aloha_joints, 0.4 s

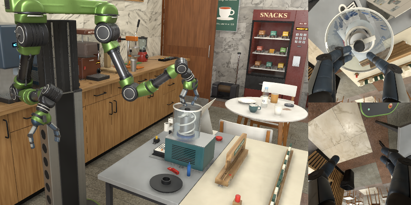R joints -3 -36 143 -41 -98 -91, 269 -283 1032, 18 0 -98, 3 100 1, 100, tips 0 -59 145, 12 58 147, -12 58 146. L joints 29 19 109 -24 -96 -150, 498 498 1126, -1 -2 -100, 37 93 -3, 34, tips 0 25 144, 12 -27 147, -12 -25 146. Torso joints 773. Base. Camera 1527 -826 1623, -68 68 -29, 70 71 3
[0.502, 0.325, 1.908, -0.415, -1.677, -2.612, 0.27, 0.000, 0.025, 0.144, 0.012, -0.027, 0.147, -0.012, -0.025, 0.146, -0.048, -0.624, 2.491, -0.711, -1.710, -1.587, 0.79, 0.000, -0.059, 0.145, 0.012, 0.058, 0.147, -0.012, 0.058, 0.146, 0.773, 0.000, 0.000, 0.000]

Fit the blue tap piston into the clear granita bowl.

[0.302, 0.400, 1.808, -0.569, -1.694, -2.413, 0.30, 0.000, 0.028, 0.146, 0.012, -0.027, 0.147, -0.012, -0.027, 0.147, -0.048, -0.624, 2.491, -0.711, -1.710, -1.587, 0.79, 0.000, -0.059, 0.145, 0.012, 0.058, 0.147, -0.012, 0.058, 0.146, 0.773, 0.000, 0.000, 0.000]
